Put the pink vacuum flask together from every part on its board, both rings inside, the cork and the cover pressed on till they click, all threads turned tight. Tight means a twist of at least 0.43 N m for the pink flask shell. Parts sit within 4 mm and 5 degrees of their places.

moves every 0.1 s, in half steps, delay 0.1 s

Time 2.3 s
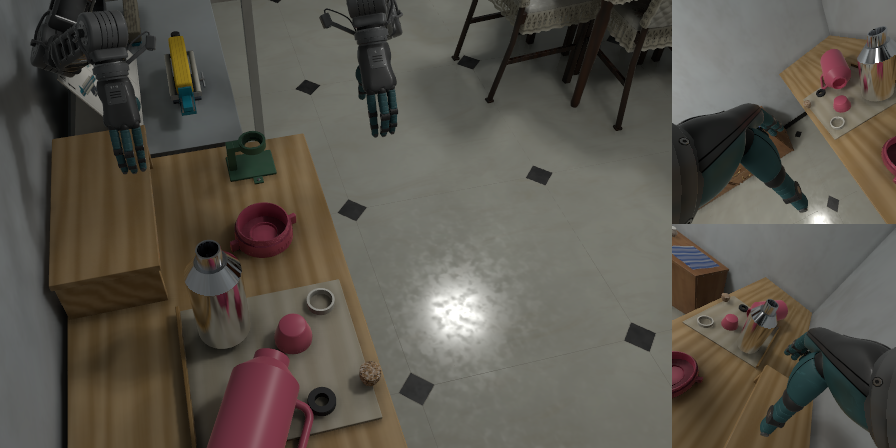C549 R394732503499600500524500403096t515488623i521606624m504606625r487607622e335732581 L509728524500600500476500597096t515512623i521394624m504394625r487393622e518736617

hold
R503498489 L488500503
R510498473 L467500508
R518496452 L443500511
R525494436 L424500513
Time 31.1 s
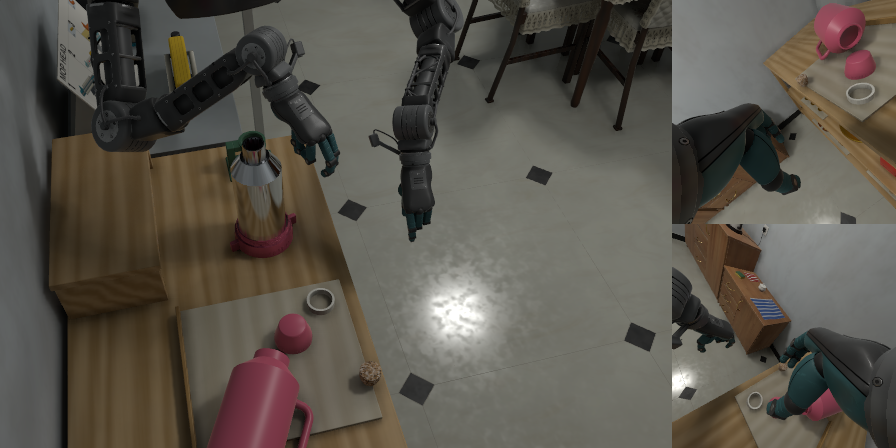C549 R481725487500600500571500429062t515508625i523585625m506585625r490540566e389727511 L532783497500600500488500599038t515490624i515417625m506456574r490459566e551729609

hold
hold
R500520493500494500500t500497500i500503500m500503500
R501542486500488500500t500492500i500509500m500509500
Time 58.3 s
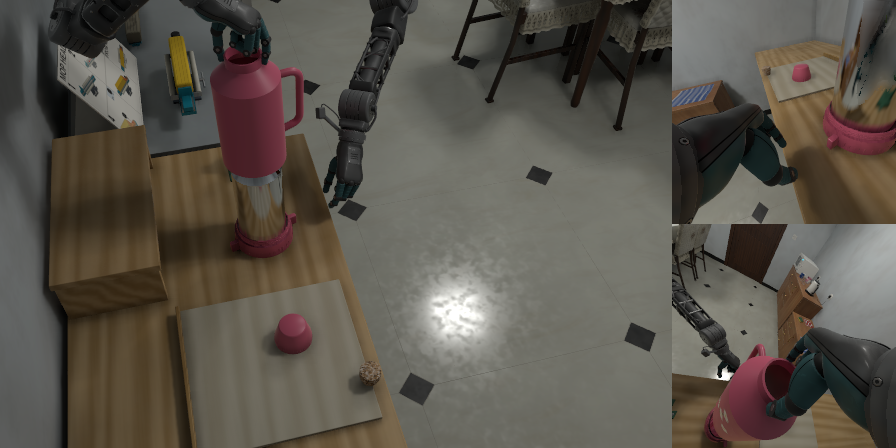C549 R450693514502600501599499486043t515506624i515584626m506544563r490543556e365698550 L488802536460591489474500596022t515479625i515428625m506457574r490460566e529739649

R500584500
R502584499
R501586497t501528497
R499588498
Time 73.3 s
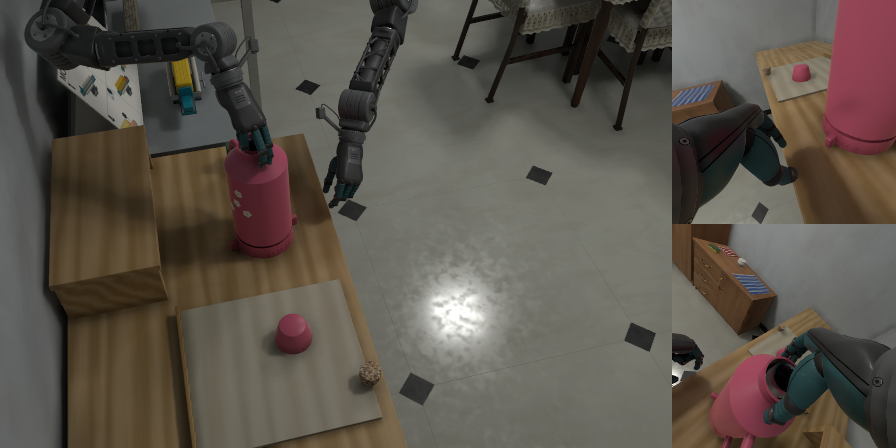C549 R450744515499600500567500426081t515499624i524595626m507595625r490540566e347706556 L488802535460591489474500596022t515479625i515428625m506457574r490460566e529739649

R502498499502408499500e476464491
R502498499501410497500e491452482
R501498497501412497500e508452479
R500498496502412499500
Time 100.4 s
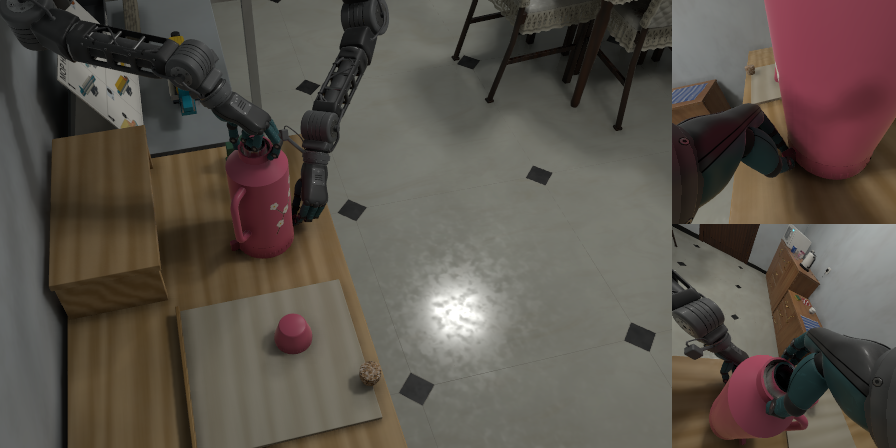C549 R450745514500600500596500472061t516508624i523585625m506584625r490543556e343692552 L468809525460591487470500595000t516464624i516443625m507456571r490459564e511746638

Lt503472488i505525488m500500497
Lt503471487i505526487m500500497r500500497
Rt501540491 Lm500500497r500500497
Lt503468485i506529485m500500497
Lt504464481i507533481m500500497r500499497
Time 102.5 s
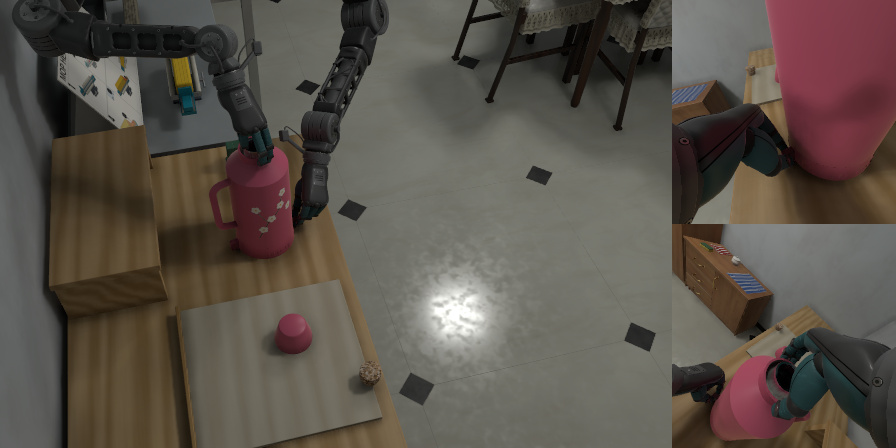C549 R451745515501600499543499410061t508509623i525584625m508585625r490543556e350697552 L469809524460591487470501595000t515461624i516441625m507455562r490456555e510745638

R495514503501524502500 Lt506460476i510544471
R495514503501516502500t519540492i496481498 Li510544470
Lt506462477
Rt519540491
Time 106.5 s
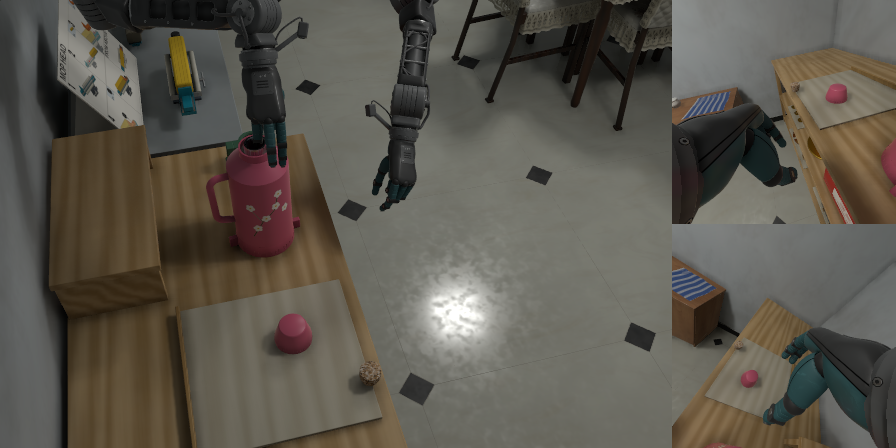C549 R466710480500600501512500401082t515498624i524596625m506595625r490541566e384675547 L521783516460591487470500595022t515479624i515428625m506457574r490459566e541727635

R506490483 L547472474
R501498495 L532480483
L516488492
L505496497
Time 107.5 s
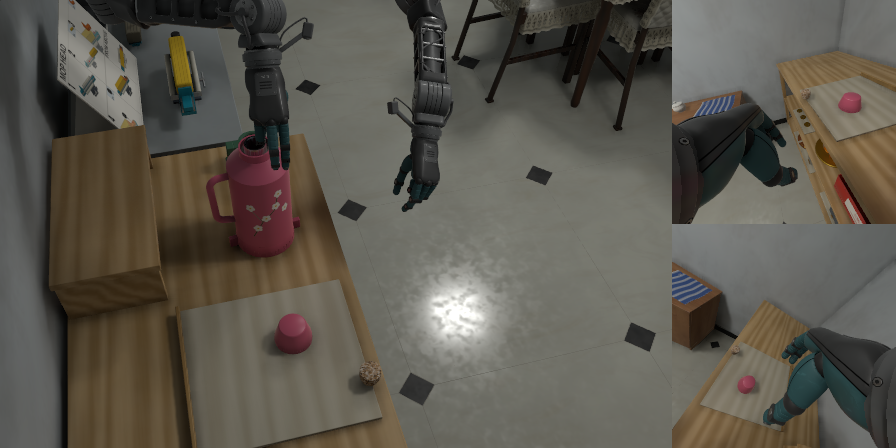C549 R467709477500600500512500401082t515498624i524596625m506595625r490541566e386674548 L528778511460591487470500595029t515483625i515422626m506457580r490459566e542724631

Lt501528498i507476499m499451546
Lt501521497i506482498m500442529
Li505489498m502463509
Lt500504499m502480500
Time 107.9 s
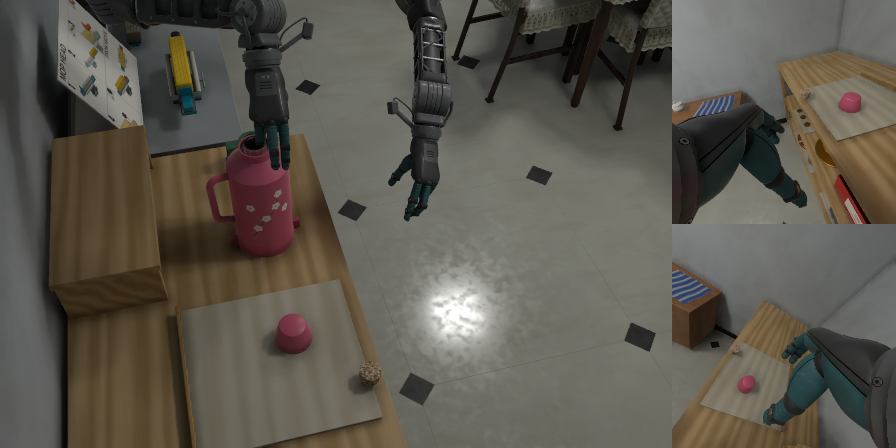C549 R467709477500600500512500401082t515498624i524596625m506595625r490541566e386674548 L528778511460591487470500595096t515511623i522396625m505401626r490459566e542724631

Lm501493499
hold
B501500500
B508500495
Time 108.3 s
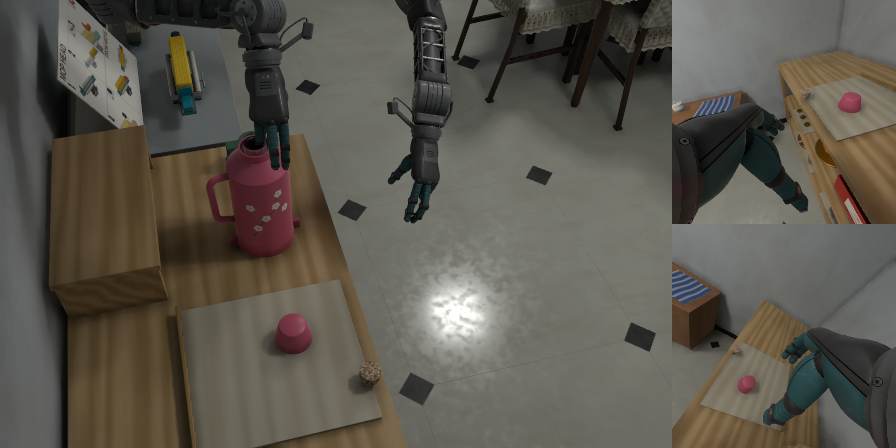C549 R467709477500600500512500401082t515498624i524596625m506595625r490541566e386674548 L528778511460591487470500595096t515512623i524394624m506394625r490459566e542724631

B519500487
B533501479
R500496493500502500500 B545501471
B554502465
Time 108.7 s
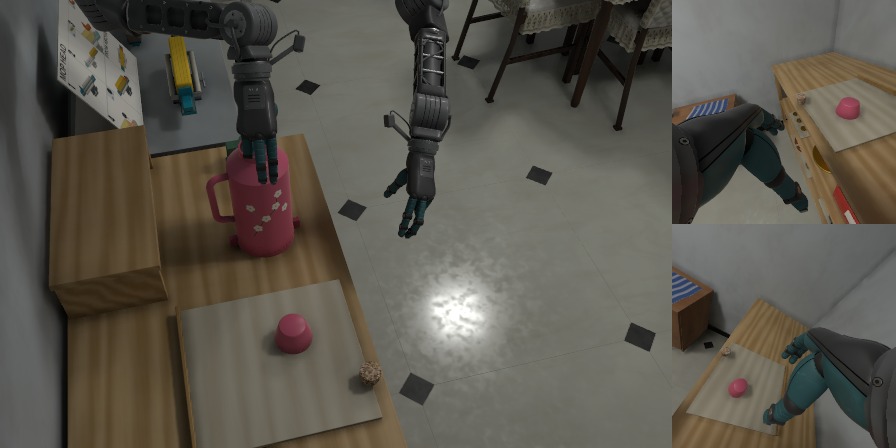C549 R460709463500600500505500400082t515498624i524596625m506595625r490541566e383674538 L523778494460591489476500597096t515512623i524394624m506394625r490459566e544724612

B560504461
L502500499 B562506459
B561508460
B556509463
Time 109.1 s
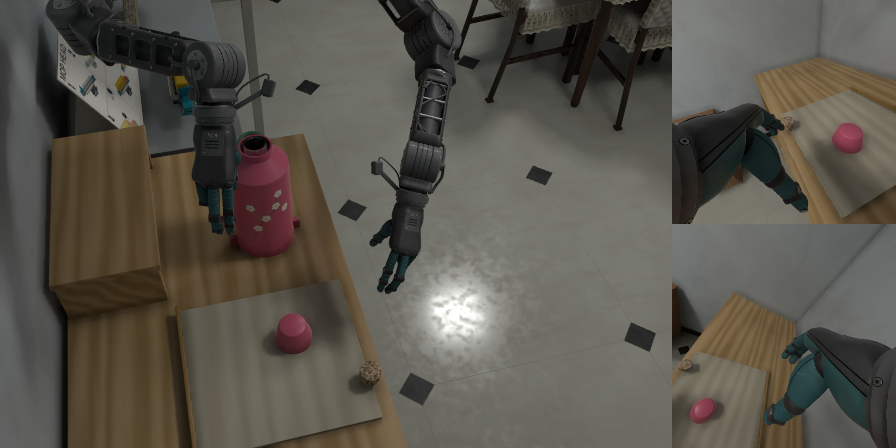C549 R445708434500600499493500400082t515498624i524596625m506595625r490541566e378674518 L512778457459591494487501599096t515512623i524394624m506394625r490459566e546724572

B548509468
B538508474
B525506482
B512503491
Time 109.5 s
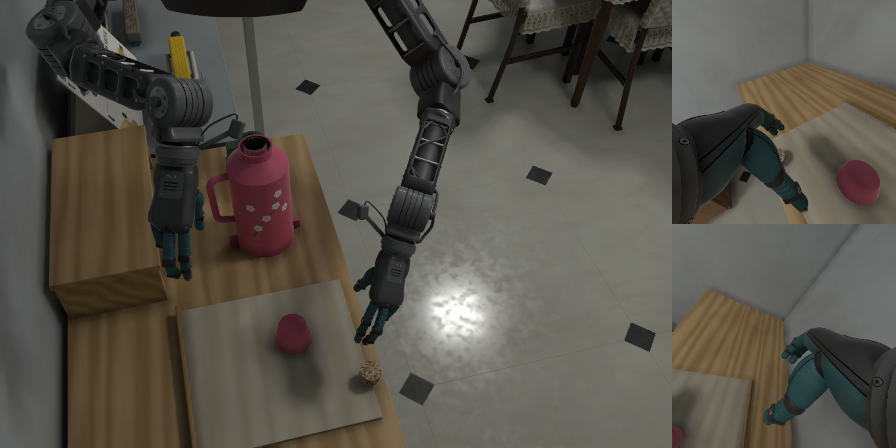C549 R435708416500600499485500401082t515498624i524596625m506595625r490541566e375674506 L503778433458591498496501600096t515512623i524394624m506394625r490459566e547724546

hold
hold
hold
hold
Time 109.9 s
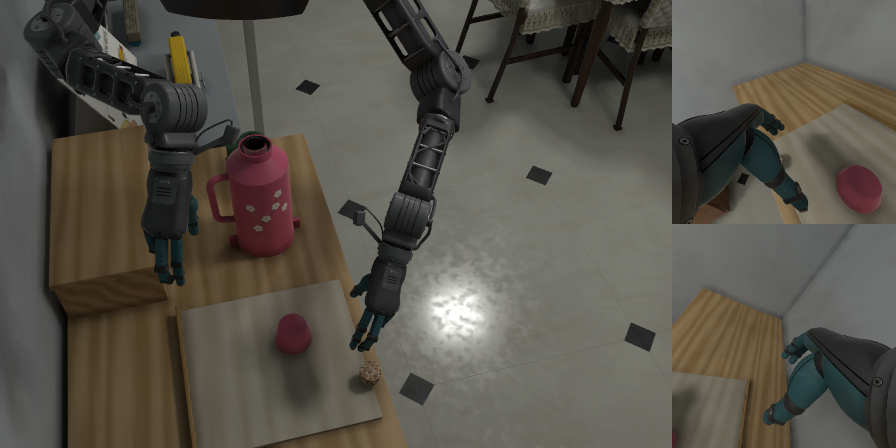C549 R434709416500600500485500401082t515498624i524596625m506595625r490541566e375674506 L502778434458591498496500600096t515512623i524394624m506394625r490459566e547724545

hold
hold
L503506493500502493500t500498501i500503501m500502500
L508514486499506487500t500489501i500515501m500512500
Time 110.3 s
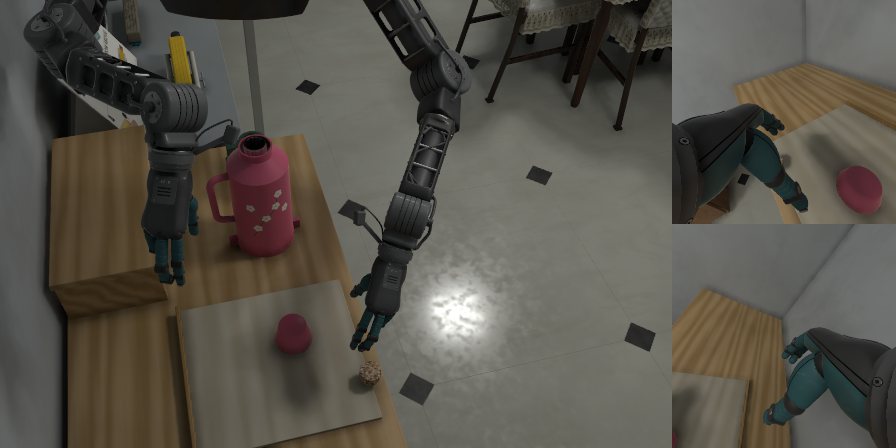C549 R434709416500600500485500401082t515498624i524596625m506595625r490541566e375674506 L503779433460592498496500600096t515512623i524395624m506394625r490459566e546724545

L513522478499508479500t500489501i500515501
L517530474499510475500t500487501i500512500m500512500
L518534468499512471500m500511500
L520536467499512468500i500504500m500505500
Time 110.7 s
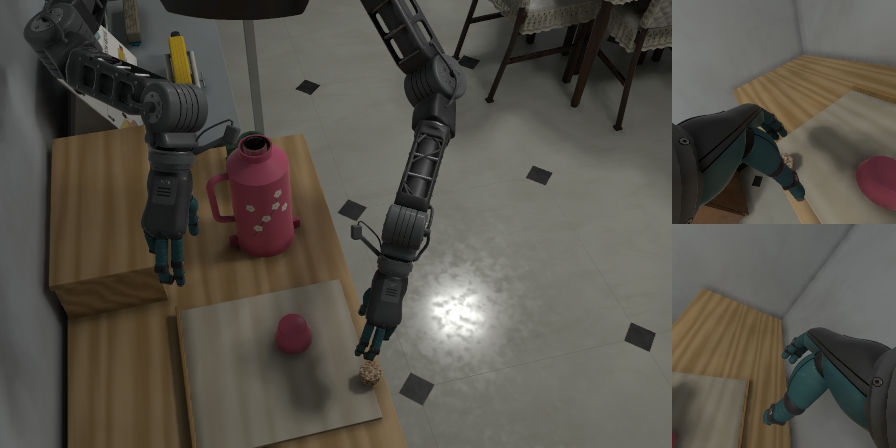C549 R434709416500600500484500401082t515498624i524596625m506595625r490541566e375674505 L507785427477597500504501600072t515497626i523410625m506409625r490459566e542722538

L518534471499512468500t500497498m500505500
L515530475500510472500t500501500i500504500m500503500
L514524480499508479500t500483500i500511500m500512499r500500498
L510516485499506487500t500495500i500503500m500503500r500501500
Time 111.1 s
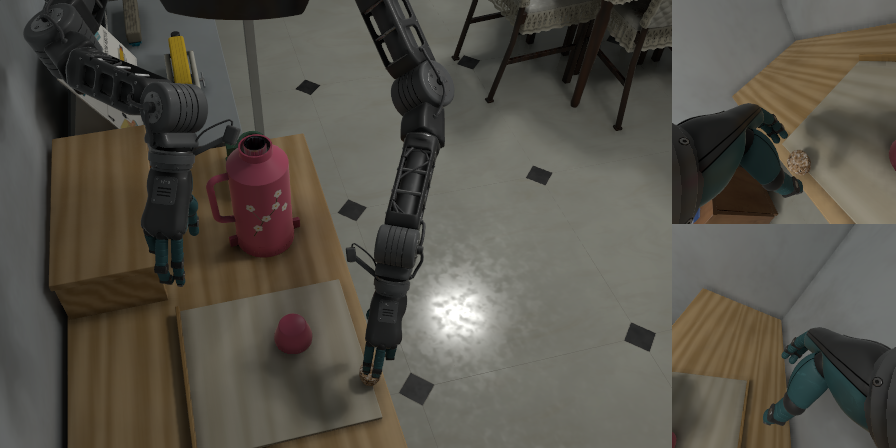C549 R434709416500600500485500401082t515498624i524596625m506595625r490541566e375674505 L511792422497600501512500599063t515494625i523416625m506416625r490459566e535720531

L505508492t501480498i500508499m500508498r500500498
Lt500506499i500494500m500494500r500500501
L500500500499500498500r500500501
hold
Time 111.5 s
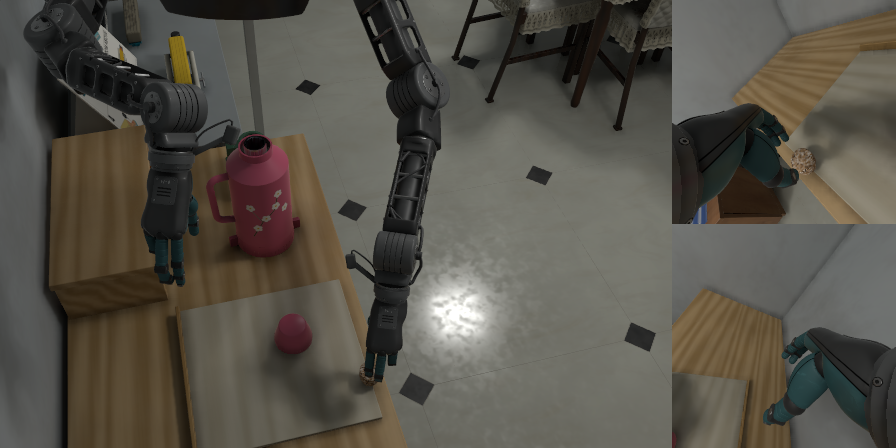C549 R434709416500600500485500401082t515498624i524596625m506595625r490541566e375674505 L512793421500600500514500599056t515488624i523416625m506416625r490460565e534720530

hold
hold
hold
L499500503
hold
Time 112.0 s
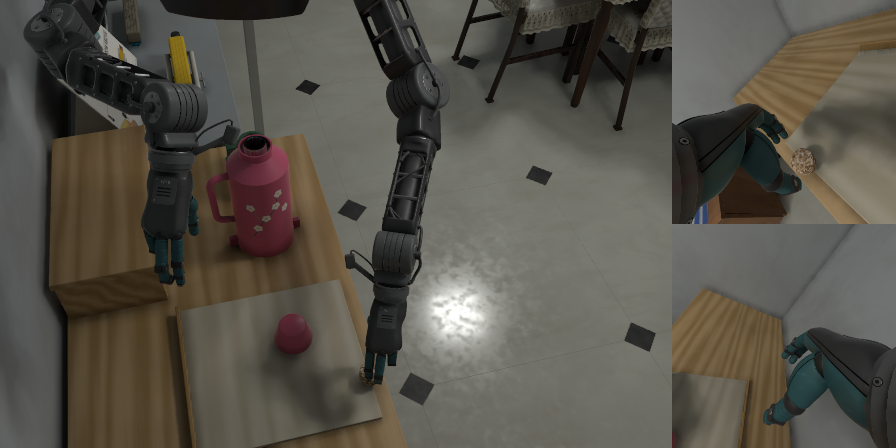C549 R434709416500600500485500401082t515498624i524596625m506595625r490541566e375674505 L512793421500600500514500599063t515492624i523414626m506414625r490460566e534720530

hold
hold
L495514496
L489530493
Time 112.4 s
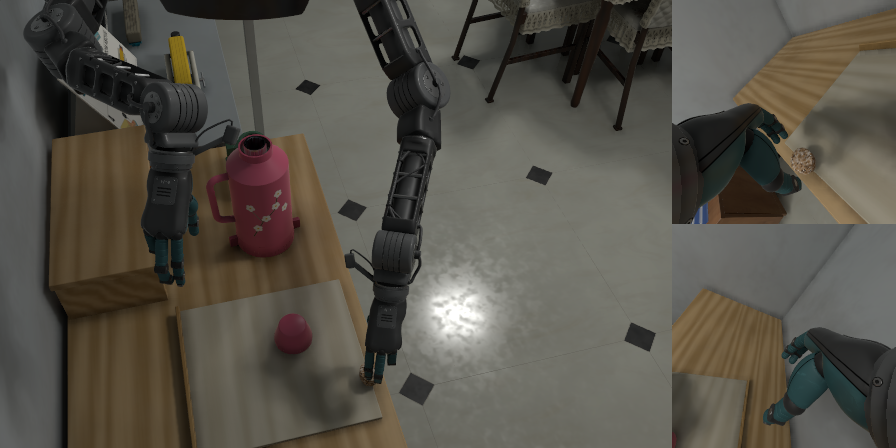C549 R434709416500600500485500401082t515498624i524596625m506595625r490541566e375674505 L512794421500600500513500599063t515492624i523414626m506414625r490460566e533720530

L486538492
L491538493
L499536498
L500532500
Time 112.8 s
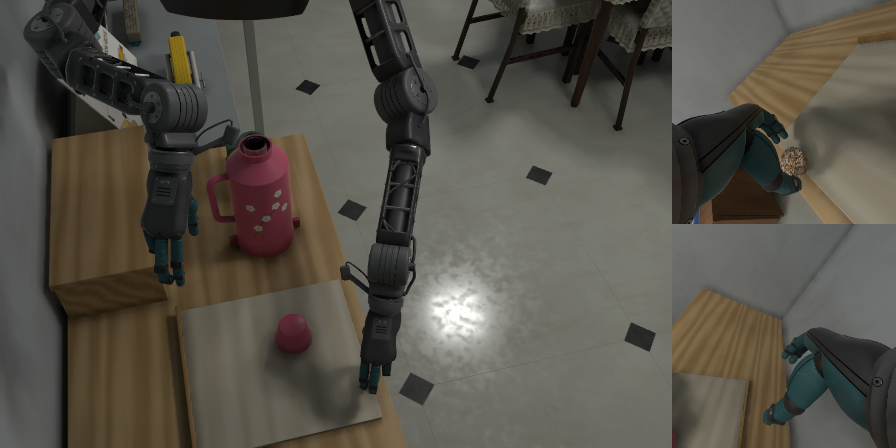C549 R434709416500600500485500401082t515498624i524596625m506595625r490541566e375674505 L510802419500600500513500599063t515492624i523414626m506414625r490460566e526721527

L500518500
hold
hold
Lt500492500i500505500m500506500
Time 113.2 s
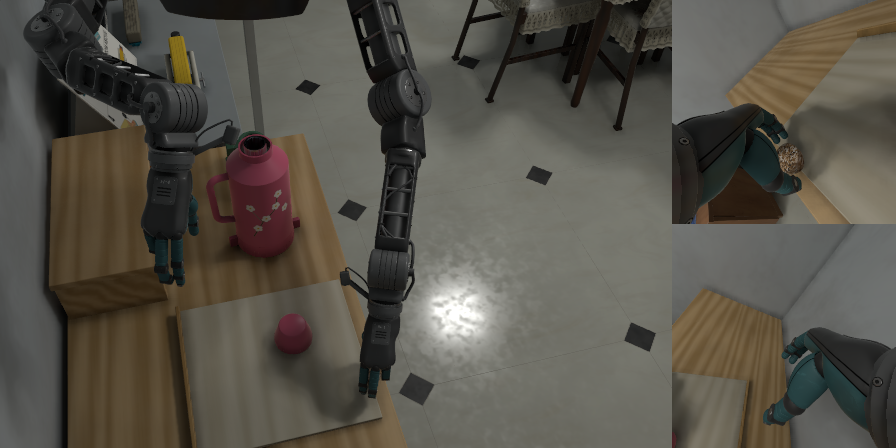C549 R434709416500600500485500401082t515498624i524596625m506595625r490541566e375674505 L510804419500600500513500599063t515492624i523414626m506414625r490460566e524721526

Lt500486500i500511500m500512500
Li500512500m500512500
Lt500489500i500512500m500512500
Lt500491500i500512500m500512500
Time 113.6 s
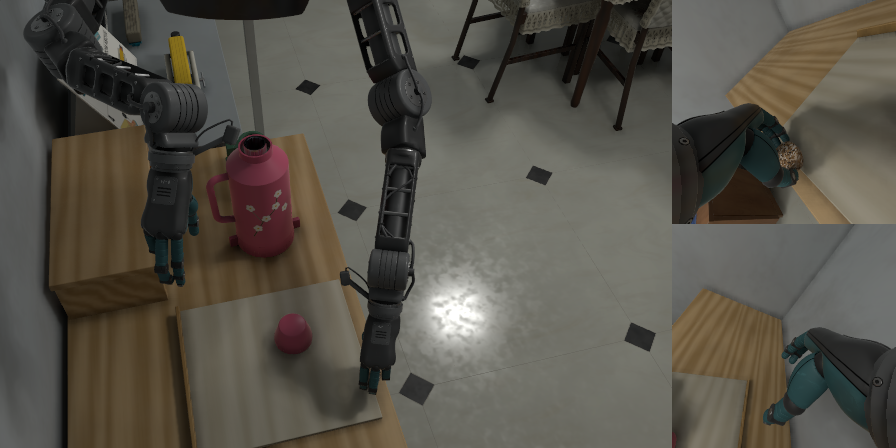C549 R434709416500600500485500401082t515498624i524596625m506595625r490541566e375674505 L510804420500600500513500599039t515480624i524426626m506426625r490460566e524721526

Lt500500499i500501500m500500499
Lt501493498i500501499m500500499r500500498
Lt501486497i499502498m500501498r500500497
L500498500i499505499m500504499
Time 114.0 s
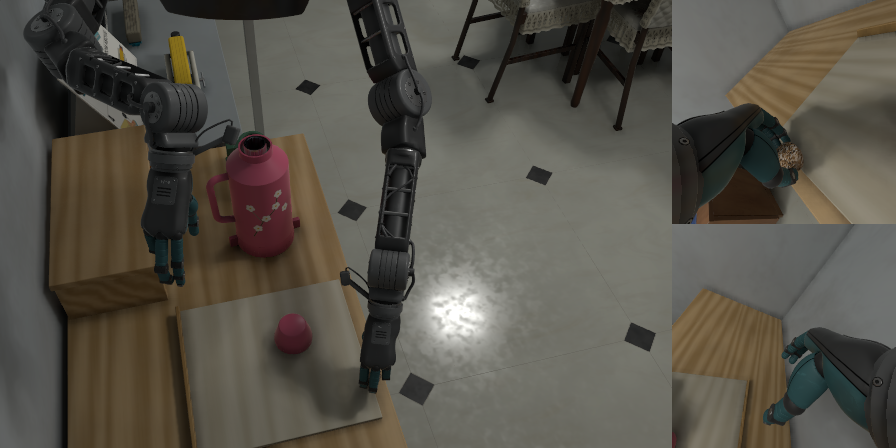C549 R434709416500600500485500401082t515498624i524596625m506595625r490541566e375674505 L510804420500600500513500599038t515479624i524426625m506426625r490460564e524721526

L500486500t501487498i499508499m500507499r500500497
L500470500i499509499m500508498r500500497
L500458500
L500454500t501486497r500500497
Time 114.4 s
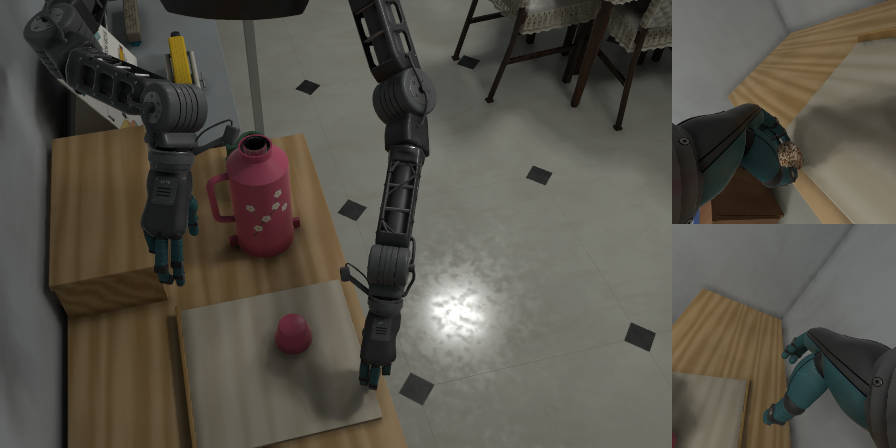C549 R434709416500600500485500401082t515498624i524596625m506595625r490541566e375674505 L510799419500600500513500599037t515479624i524427626m506428625r490460561e528721528

L500458500
L500468500r500499497
L500484500
hold
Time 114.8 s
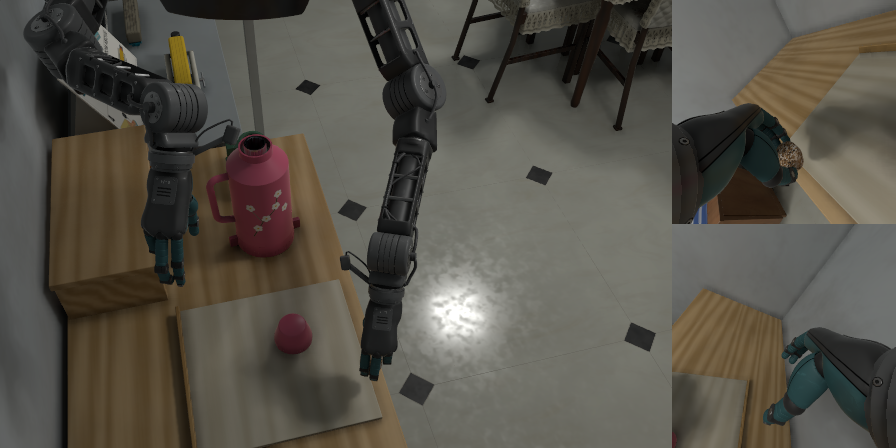C549 R434709416500600500485500401082t515498624i524596625m506595625r490541566e375674505 L510792419500600500513500599037t515479624i524427626m506428625r490459558e532720529

Lr500499498
hold
L498498501
L484488508500506500500r500499499
L468478512500512500500
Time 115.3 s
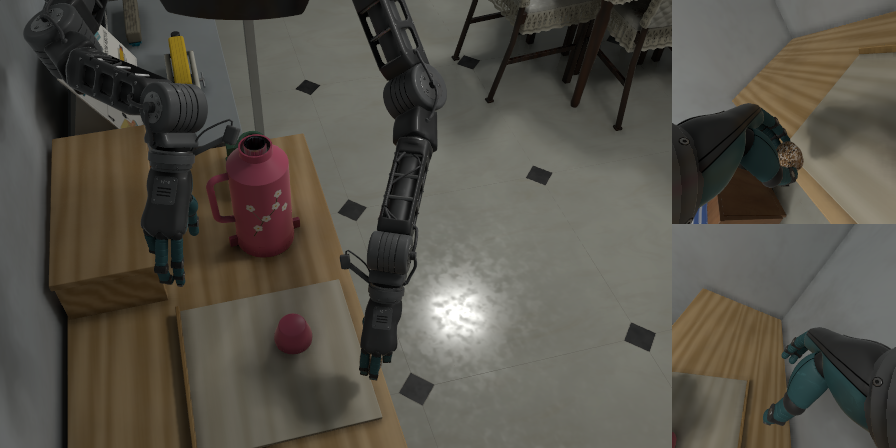C549 R434709416500600500485500401082t515498624i524596625m506595625r490541566e375674505 L509791420500600500514500599037t515479624i524427626m506428625r490458556e532720529

L449466519500518500500
L434456526501524502500e520494507
L422448530503530501500
L417444533502532499500
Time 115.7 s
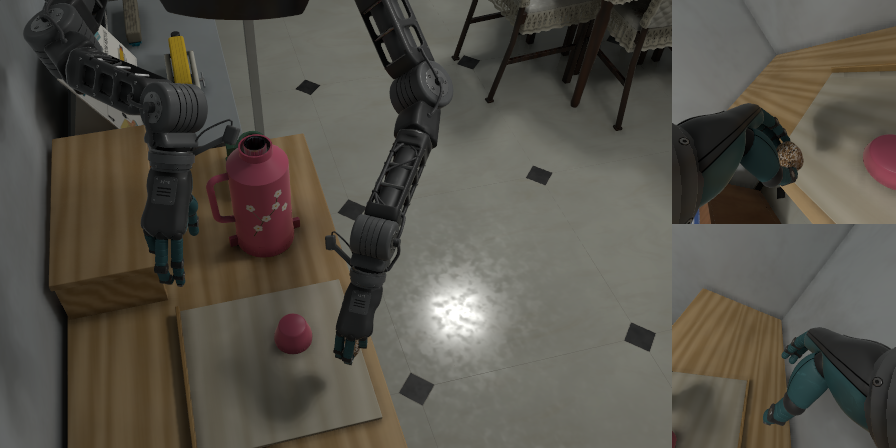C549 R434709416500600500485500401082t515498624i524596625m506595625r490541566e375674505 L495782425500600500532500595037t515479624i524427626m506428625r490457555e536720531

L416440539500532500500
L425440545501534502500
L433438552501534502500
L439436558500532500500
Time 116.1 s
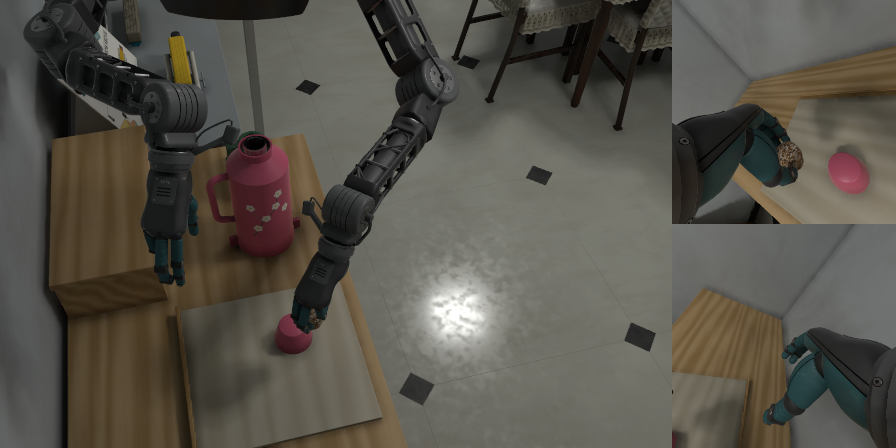C549 R434709416500600500485500401082t515498624i524596625m506595625r490541566e375674505 L478769435500600500554500584037t515479624i524427626m506428625r490457555e539718532

L446436565500532500500
L452436571503534501500
L454434574503534501500
L453432573501532502500
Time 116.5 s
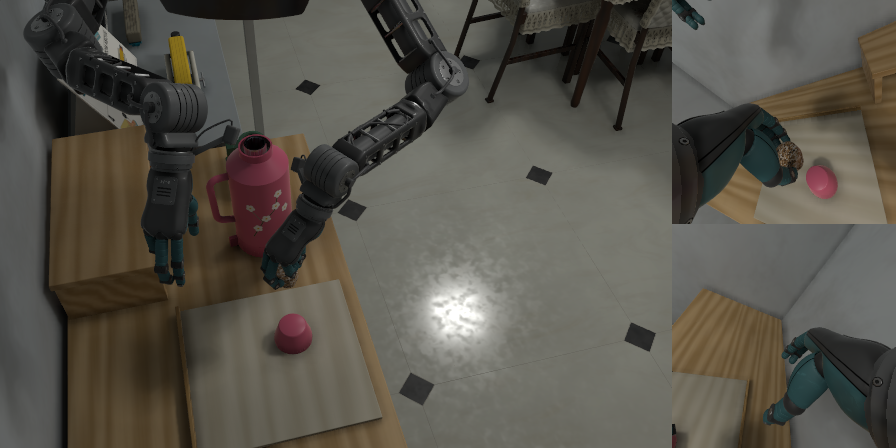C549 R434709416500600500485500401082t515498624i524596625m506595625r490541566e375674505 L469757448500600500571500570037t515479624i524427626m506428625r490457555e543717533

L454432572501532502500
L455434573502534499500e511478491
L455434573502534499500
L455434573503532501500
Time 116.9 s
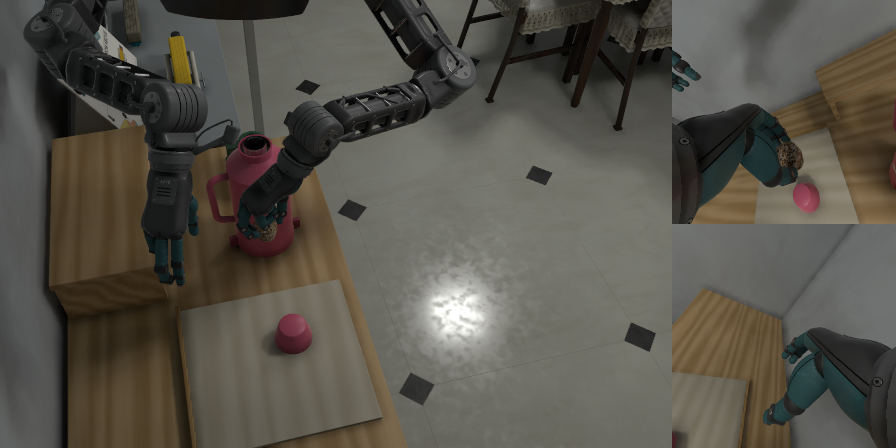C549 R434709416500600500485500401082t515498624i524596625m506595625r490541566e375674505 L459742464501600500586500551037t515479624i524427626m506428625r490457555e546713533

L457438577501532502500
L461444579501534502500
L474456585502534499500
L484468591502532499500
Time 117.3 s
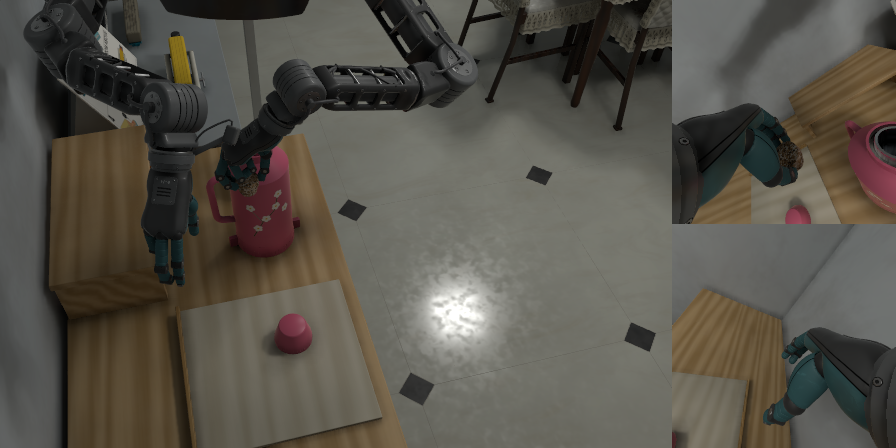C549 R434709416500600500485500401082t515498624i524596625m506595625r490541566e375674505 L450728484500600500597500525037t515479624i524427626m506428625r490457555e546710531

L496484598501532502500
L504496600501532502500
L508502595502530499500
L508502584502526499500
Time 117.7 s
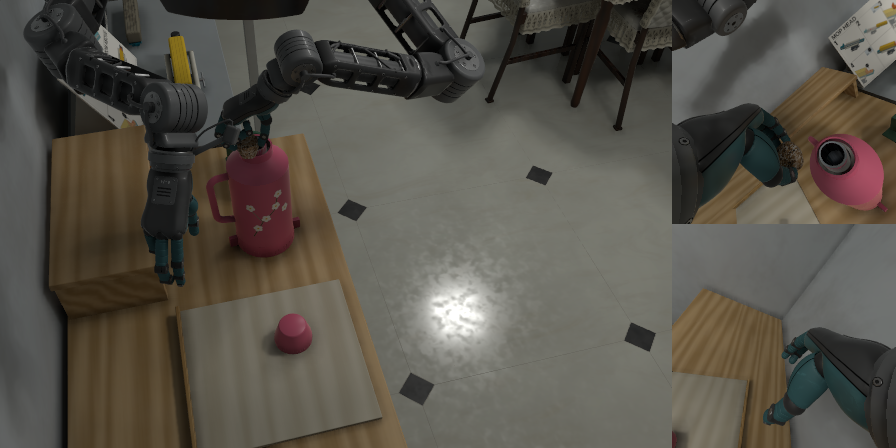C549 R434709416500600500485500401082t515498624i524596625m506595625r490541566e375674505 L450726505500600499600500502037t515479624i524427626m506428625r490457555e551710535

L507504563503520501500
L505502544502514499500
L502502522
L501500506
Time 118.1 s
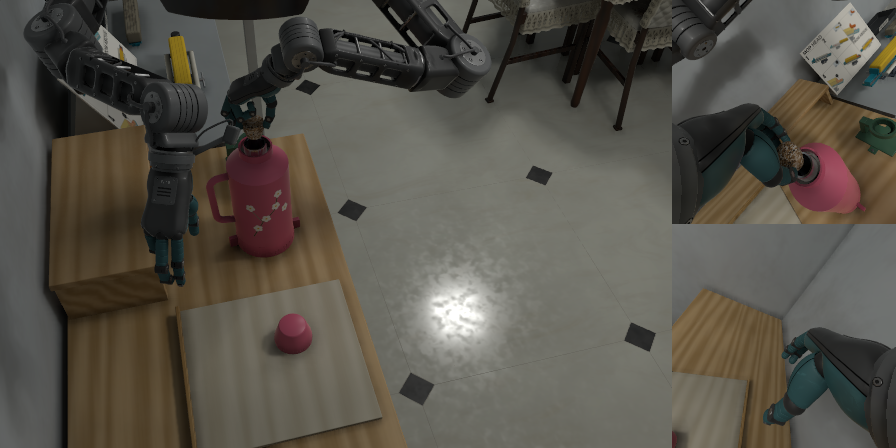C549 R434709416500600500485500401082t515498624i524596625m506595625r490541566e375674505 L451727515500600500600500491037t515479624i524427626m506428625r490457555e554710538

hold
Lt502486497
L499502498
L498512497501500502500
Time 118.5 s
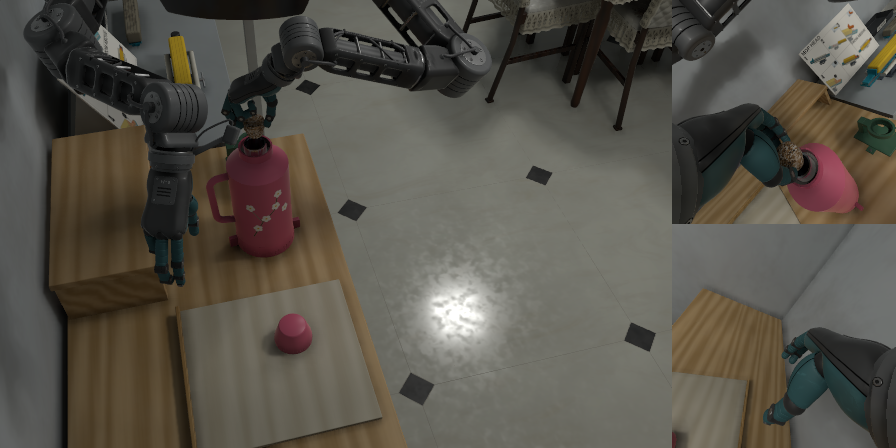C549 R434709416500600500485500401082t515498624i524596625m506595625r490541566e375674505 L451727515500600500600500491037t515479624i524427626m506428625r490457555e554710538

L498524497
L498528497501500502500
L499528498
L500526500
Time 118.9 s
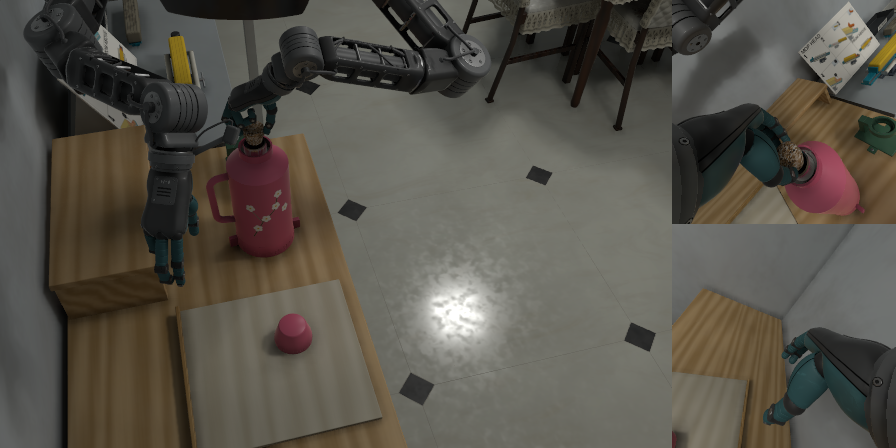C549 R434709416500600500485500401082t515498624i524596625m506595625r490541566e375674505 L451732515499600501600501491037t516479624i524427626m506428625r490457555e554712540

L500522500
L500514500
hold
hold
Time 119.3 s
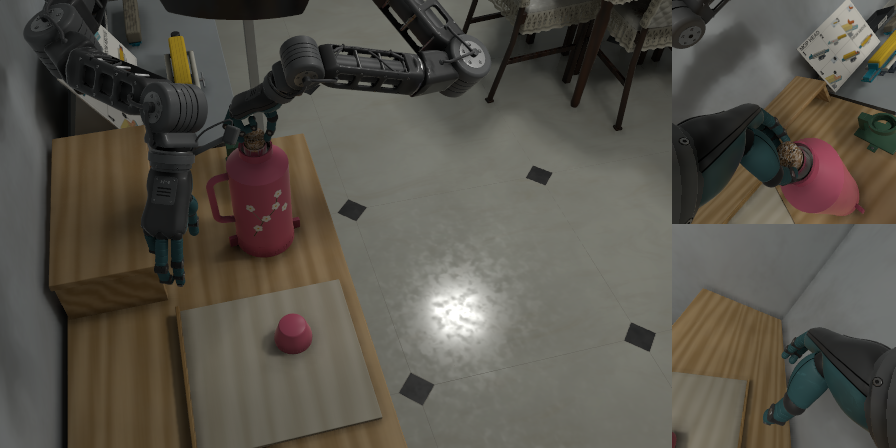C549 R434709416500600500485500401082t515498624i524596625m506595625r490541566e375674505 L451735515499600501600501491037t516479624i524427626m506428625r490457555e555713542

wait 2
L500506500t501482496i499510498m500508498r500500501
L500514500t502471492i498516496m499513496
L500518500t503465488i498519495m499517494
L500518500t504464487i498520494m499517494
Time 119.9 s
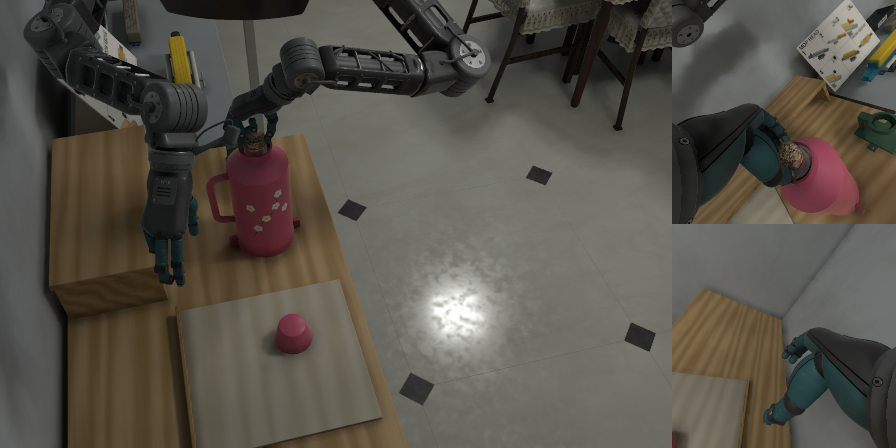C549 R434708416500600500485500401082t515498624i524596625m506595625r490541566e375674505 L451737515499600501600501491035t515478624i524427625m506428625r490457556e555713542

L500524500t504464487
L501530502t503464487i498520495m500517494
L501528502
hold
